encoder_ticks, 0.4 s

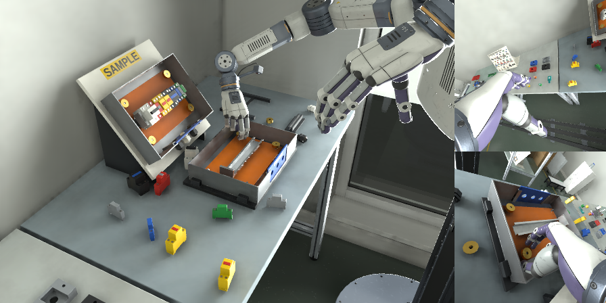R joints 67 47 -94 55 128 -72 -109, 544 -337 48, 0 0 -100, -24 97 0, 33, tips 15 23 124, 24 71 126, 7 71 125, -10 40 63, -21 39 57. L joints 11 114 22 123 105 -74 40, 414 333 514, 0 0 -100, -100 0 0, 96, tips 15 12 123, 21 -106 124, 4 -106 125, -13 -107 122, -28 -104 102. Torso joints 781. Base. Camera 624 859 837, -3 -81 -59, -100 3 0
2811,2584,980,2677,3500,1225,803,33,15,23,124,24,71,126,7,71,125,-10,40,63,-21,39,57,2173,3344,2299,3442,3247,1208,2506,96,15,12,123,21,-106,124,4,-106,125,-13,-107,122,-28,-104,102,781,0,0,2048

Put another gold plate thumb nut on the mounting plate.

2840,2690,994,2838,3486,1332,1010,33,15,23,124,24,71,126,6,71,125,-10,41,66,-21,39,58,2172,3345,2299,3441,3247,1209,2505,96,15,12,123,21,-106,124,4,-106,125,-13,-107,122,-28,-104,102,781,0,0,2048
